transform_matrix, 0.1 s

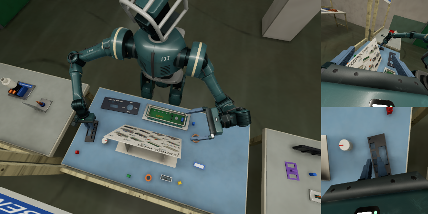R 500 -364 890, 38 8 -92, 23 -97 1, 17. L 416 257 1238, 34 -91 -23, -94 -34 -3, 110. Base. Camera 627 195 1873, -37 -13 -92, -27 96 -2
right matrix: 0.896 0.230 0.379 0.500 0.214 -0.973 0.085 -0.364 0.389 0.005 -0.921 0.890; gripper: 0.017
left matrix: 0.048 -0.938 0.342 0.416 -0.227 -0.344 -0.911 0.257 0.973 -0.034 -0.229 1.238; gripper: 0.110
base: 0.000 0.000 0.000

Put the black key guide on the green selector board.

right matrix: 0.900 0.215 0.380 0.504 0.200 -0.977 0.080 -0.375 0.388 0.003 -0.922 0.884
left matrix: 0.047 -0.938 0.342 0.416 -0.226 -0.344 -0.911 0.257 0.973 -0.034 -0.229 1.238
